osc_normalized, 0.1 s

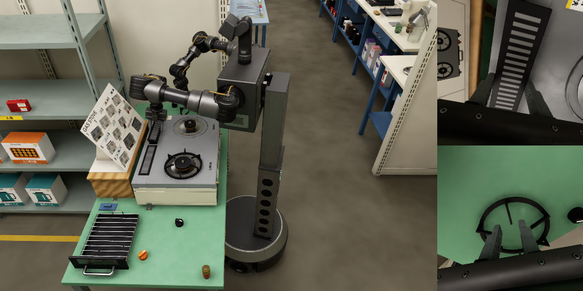R 512 -314 930, -4 -15 -99, 96 -27 0, 30. L 531 89 1047, 15 9 -98, -96 -24 -17, 53. Base. Camera -246 1326 2120, 24 -72 -65, -96 -29 -4

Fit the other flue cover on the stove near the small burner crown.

[0.000, 0.000, 0.000, 0.000, 0.000, 0.000, 0.45, 0.000, -0.004, -0.007, -0.021, -0.007, 0.000, 0.22, 0.000, 0.000, 0.000]
